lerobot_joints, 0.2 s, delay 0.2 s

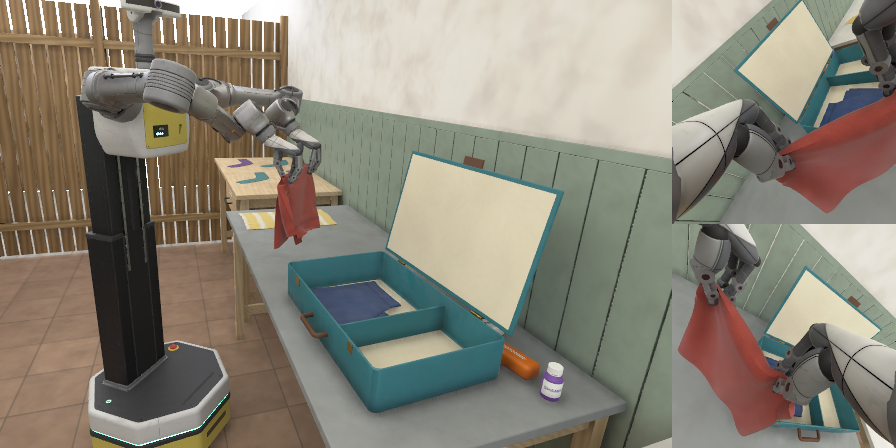R joints 87 46 -95 127 37 -65 93, 577 11 389, 6 3 -100, 91 41 7, 3, tips 16 35 134, 26 54 136, 5 55 136, -11 51 130. L joints 69 66 -81 137 34 -80 96, 578 188 388, 7 1 -100, -100 -4 -7, 2, tips 16 -34 134, 25 -52 135, 6 -53 136, -12 -53 133. Torso joints 909. Base. Camera 1133 -1275 685, -28 91 -30, 95 30 5
{"right_j1.pos": 87.3, "right_j2.pos": 46.0, "right_j3.pos": -94.9, "right_j4.pos": 127.0, "right_j5.pos": 37.1, "right_j6.pos": -64.7, "right_j7.pos": 93.0, "right_grip.pos": 3, "right_thumb_x.pos": 16.0, "right_thumb_y.pos": 35.0, "right_thumb_z.pos": 134.3, "right_index_x.pos": 25.6, "right_index_y.pos": 54.4, "right_index_z.pos": 135.8, "right_middle_x.pos": 5.0, "right_middle_y.pos": 54.7, "right_middle_z.pos": 135.9, "right_ring_x.pos": -11.5, "right_ring_y.pos": 51.0, "right_ring_z.pos": 130.1, "left_j1.pos": 68.5, "left_j2.pos": 66.2, "left_j3.pos": -80.6, "left_j4.pos": 136.9, "left_j5.pos": 34.5, "left_j6.pos": -80.3, "left_j7.pos": 96.1, "left_grip.pos": 2, "left_thumb_x.pos": 15.8, "left_thumb_y.pos": -33.9, "left_thumb_z.pos": 134.2, "left_index_x.pos": 24.6, "left_index_y.pos": -51.9, "left_index_z.pos": 135.0, "left_middle_x.pos": 6.4, "left_middle_y.pos": -52.8, "left_middle_z.pos": 136.0, "left_ring_x.pos": -11.8, "left_ring_y.pos": -52.8, "left_ring_z.pos": 132.6, "t1.pos": 908.7, "forward.pos": 0.0, "left.pos": 0.0, "turn_left.pos": 0.0}

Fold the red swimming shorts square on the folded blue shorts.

{"right_j1.pos": 87.3, "right_j2.pos": 45.9, "right_j3.pos": -94.9, "right_j4.pos": 126.9, "right_j5.pos": 37.2, "right_j6.pos": -64.5, "right_j7.pos": 92.7, "right_grip.pos": 0, "right_thumb_x.pos": 23.0, "right_thumb_y.pos": 81.9, "right_thumb_z.pos": 110.1, "right_index_x.pos": 17.5, "right_index_y.pos": 27.1, "right_index_z.pos": 121.3, "right_middle_x.pos": 5.6, "right_middle_y.pos": 39.3, "right_middle_z.pos": 126.9, "right_ring_x.pos": -11.2, "right_ring_y.pos": 46.7, "right_ring_z.pos": 127.9, "left_j1.pos": 68.5, "left_j2.pos": 66.3, "left_j3.pos": -80.5, "left_j4.pos": 136.8, "left_j5.pos": 34.6, "left_j6.pos": -80.2, "left_j7.pos": 96.0, "left_grip.pos": 0, "left_thumb_x.pos": 22.7, "left_thumb_y.pos": -80.3, "left_thumb_z.pos": 110.4, "left_index_x.pos": 17.9, "left_index_y.pos": -27.3, "left_index_z.pos": 121.6, "left_middle_x.pos": 5.0, "left_middle_y.pos": -37.9, "left_middle_z.pos": 127.2, "left_ring_x.pos": -11.6, "left_ring_y.pos": -50.9, "left_ring_z.pos": 131.7, "t1.pos": 908.8, "forward.pos": 45.1, "left.pos": -109.6, "turn_left.pos": 7.3}
